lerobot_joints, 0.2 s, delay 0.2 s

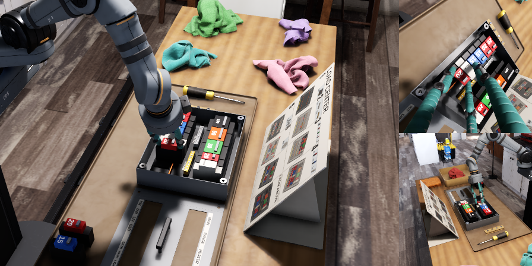R joints -26 47 47 103 23 55 -66, 554 71 931, 0 47 -88, -1 88 47, 51. Torso joints 828. Base. Camera 836 -934 1837, -15 75 -65, 97 22 3
{"j1.pos": -25.6, "j2.pos": 46.5, "j3.pos": 47.0, "j4.pos": 103.4, "j5.pos": 22.5, "j6.pos": 54.6, "j7.pos": -65.6, "grip.pos": 40, "t1.pos": 828.0, "forward.pos": 0.0, "left.pos": 0.0, "turn_left.pos": 0.0}

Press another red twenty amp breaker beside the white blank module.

{"j1.pos": -25.5, "j2.pos": 46.2, "j3.pos": 49.0, "j4.pos": 102.5, "j5.pos": 23.1, "j6.pos": 53.7, "j7.pos": -65.7, "grip.pos": 9, "t1.pos": 826.9, "forward.pos": 0.0, "left.pos": 0.0, "turn_left.pos": 0.0}
